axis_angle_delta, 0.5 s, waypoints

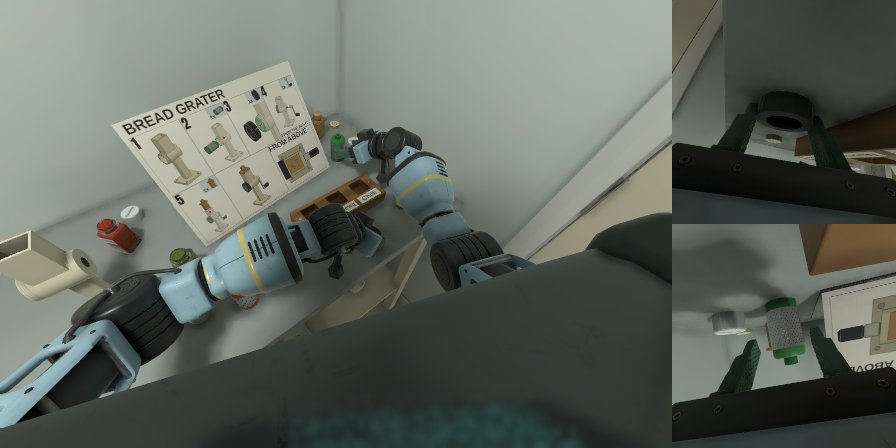R 742 -238 59, 77 38 -50, -45 89 -1, 59. L 448 -201 19, 33 -54 -77, 85 53 -1, 59. Base. Camera 131 -21 534, 58 -17 -80, -28 -96 0

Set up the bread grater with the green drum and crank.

right position: 4.2 2.0 -3.7; rotation: -0.15 -0.82 -0.56 0.1
left position: 0.0 0.0 0.0; gripper: 4.8
